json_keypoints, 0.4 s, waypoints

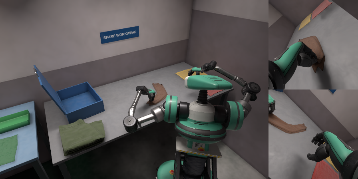R 553 37 203, 12 17 -98, 57 79 21, 48, tips 15 15 125, 21 79 126, 4 78 126, -13 79 121, -27 81 109. L 379 375 45, 14 -5 -99, -83 53 -14, 0, tips 14 -39 125, 21 -49 125, 3 -48 126, -12 -47 121, -28 -49 110. Base. Camera -898 207 1003, 81 21 -55, 22 -97 -4
{"right": {"points": [538.0, 16.3, 320.3, 533.2, 9.7, 195.8, 572.0, 63.9, 210.1], "thumb": [14.9, 15.5, 124.6], "index": [21.2, 78.8, 125.6], "middle": [4.2, 78.4, 125.7], "ring": [-12.8, 79.0, 121.4], "little": [-27.4, 81.2, 109.5]}, "left": {"points": [362.7, 381.3, 163.9, 370.8, 380.5, 43.8, 387.5, 369.8, 46.6], "thumb": [14.0, -38.6, 124.9], "index": [21.3, -49.2, 125.2], "middle": [2.9, -48.0, 126.0], "ring": [-12.3, -47.1, 121.2], "little": [-27.9, -49.0, 109.6]}, "base": [0.0, 0.0, 0.000]}

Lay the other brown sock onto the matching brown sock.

{"right": {"points": [538.2, 16.3, 320.2, 533.5, 9.8, 195.8, 572.1, 63.8, 210.0], "thumb": [14.8, 15.1, 124.7], "middle": [4.3, 78.3, 125.7], "ring": [-13.0, 79.3, 121.2], "little": [-27.4, 81.4, 109.5]}, "left": {"points": [363.0, 385.1, 154.7, 368.7, 386.0, 34.4, 385.9, 375.0, 36.9], "thumb": [19.2, -73.2, 107.4], "index": [19.0, -31.3, 116.3], "middle": [5.0, -38.0, 120.5], "ring": [-12.3, -47.9, 121.1], "little": [-27.5, -49.8, 109.5]}, "base": [0.0, -0.1, 0.000]}
